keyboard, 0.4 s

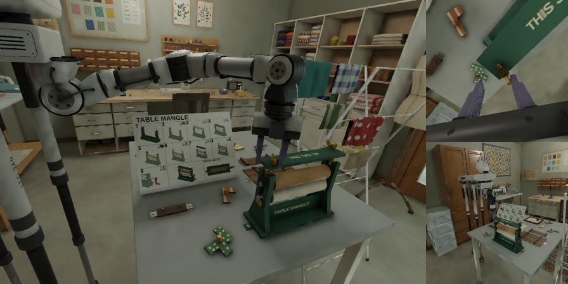R 162 245 472, 0 100 0, 98 0 -21, 46. Base. Camera 500, 2 39 92, 100 -6 0

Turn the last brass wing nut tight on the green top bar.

> a23 r1 w8 x1
